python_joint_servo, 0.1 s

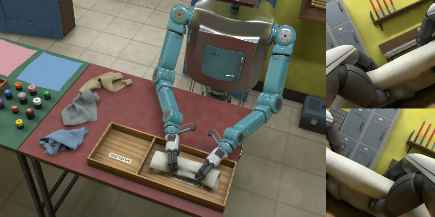R joints 45 6 -32 70 -12 -24 52, 725 -64 806, 58 33 -74, 80 -5 60, 16, tips 15 32 124, 21 62 125, 4 63 125. L joints 49 6 -36 64 0 -18 45, 729 34 805, 54 -41 -74, -80 4 -60, 15, tips 15 -35 123, 21 -64 125, 4 -65 125. Torso joints 221. Base. Camera 1609 76 2025, -69 -17 -70, -29 95 6
right.servo_j([0.782, 0.103, -0.551, 1.225, -0.214, -0.414, 0.904])
right.gripper.move(0.016)
right.move_thumb(0.015, 0.032, 0.124)
right.move_index(0.021, 0.062, 0.125)
right.move_middle(0.004, 0.063, 0.125)
left.servo_j([0.860, 0.108, -0.633, 1.121, 0.000, -0.316, 0.777])
left.gripper.move(0.015)
left.move_thumb(0.015, -0.035, 0.123)
left.move_index(0.021, -0.064, 0.125)
left.move_middle(0.004, -0.065, 0.125)
torso.move(0.221)
base.move(0.000, 0.000, 0.000)

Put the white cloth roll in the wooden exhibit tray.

right.servo_j([0.779, 0.121, -0.571, 1.255, -0.167, -0.460, 0.897])
right.gripper.move(0.001)
right.move_thumb(0.016, 0.045, 0.119)
right.move_index(0.020, 0.054, 0.122)
right.move_middle(0.005, 0.060, 0.123)
left.servo_j([0.852, 0.122, -0.646, 1.152, 0.023, -0.356, 0.777])
left.gripper.move(0.000)
left.move_thumb(0.016, -0.047, 0.119)
left.move_index(0.020, -0.056, 0.123)
left.move_middle(0.004, -0.063, 0.124)
